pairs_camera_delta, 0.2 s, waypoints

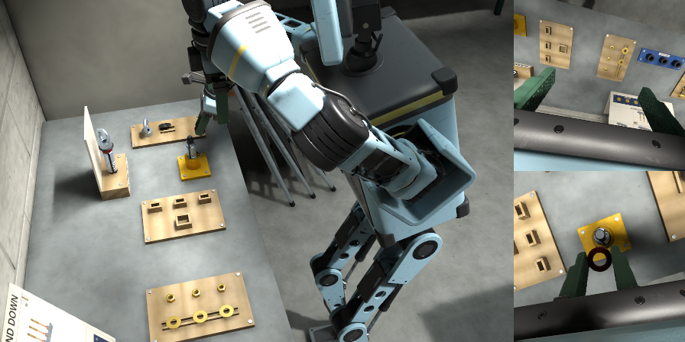R -166 -128 1582, -39 71 58, -9 -66 75, 30. L -76 -138 1055, 3 74 67, 22 65 -73, 110. Base. Camera 1109, -3 -75 -66

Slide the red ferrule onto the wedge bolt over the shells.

R: position x=-25 y=+7 z=+7 rotation rx=+0.1 ry=+0.1 rz=+0.2 grip=-29 | L: position x=+1 y=+0 z=+0 rotation rx=+0.0 ry=+0.0 rz=-0.1 | base forward=+0 left=+0 turn_left=+0.0
